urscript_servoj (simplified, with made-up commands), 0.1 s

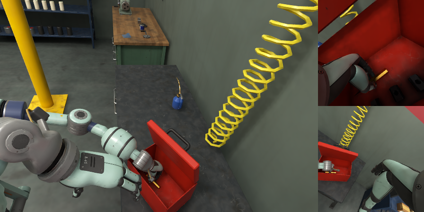R joints 144 41 -106 95 -78 84 -129, 524 -192 1404, 0 0 -100, 100 0 0, 96, tips 15 -12 123, 21 106 124, 4 106 125, -13 107 122. L joints 77 6 -92 46 55 -69 77, 714 81 901, -15 -9 -98, -86 -47 17, 11, tips 16 -32 124, 22 -58 125, 4 -58 124, -12 -54 121. Torso joints 478. Camera 554 -398 1808, 21 74 -64, 98 -19 10
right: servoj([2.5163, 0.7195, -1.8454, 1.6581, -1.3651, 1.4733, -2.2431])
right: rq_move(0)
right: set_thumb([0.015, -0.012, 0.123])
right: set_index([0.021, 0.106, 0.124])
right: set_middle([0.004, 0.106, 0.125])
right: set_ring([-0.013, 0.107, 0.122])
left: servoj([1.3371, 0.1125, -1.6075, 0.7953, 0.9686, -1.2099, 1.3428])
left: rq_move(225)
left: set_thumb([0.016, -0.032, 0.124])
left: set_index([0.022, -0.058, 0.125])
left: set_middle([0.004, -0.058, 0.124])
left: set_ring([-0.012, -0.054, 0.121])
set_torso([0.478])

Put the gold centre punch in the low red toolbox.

right: servoj([2.5153, 0.7182, -1.8456, 1.6559, -1.3651, 1.4731, -2.2441])
left: servoj([1.3348, 0.1125, -1.6079, 0.7936, 0.9687, -1.2076, 1.3436])
left: rq_move(255)
left: set_thumb([0.016, -0.041, 0.122])
left: set_index([0.021, -0.052, 0.123])
left: set_middle([0.004, -0.056, 0.123])
left: set_ring([-0.012, -0.052, 0.121])
